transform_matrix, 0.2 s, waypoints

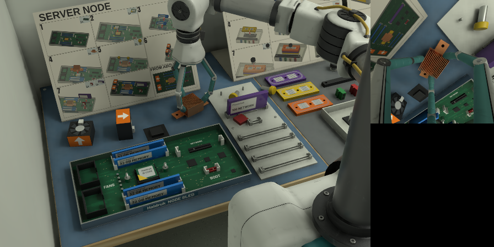R 667 -44 874, 0 0 -100, -96 -29 0, 53, tips 0 -28 198, 33 16 199, -31 15 199. Camera -167 242 1575, 71 -23 -66, -33 -94 -2
matrix: 0.290 -0.957 0.001 0.667 -0.957 -0.290 -0.001 -0.044 0.001 -0.001 -1.000 0.874; gripper: 0.053; thumb: 0.000 -0.028 0.198; index: 0.033 0.016 0.199; middle: -0.031 0.015 0.199

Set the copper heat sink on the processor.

matrix: 0.264 -0.964 0.000 0.646 -0.964 -0.264 0.000 -0.024 0.000 0.000 -1.000 0.898; gripper: 0.038; thumb: 0.000 -0.022 0.196; index: 0.014 0.010 0.195; middle: -0.013 0.010 0.195
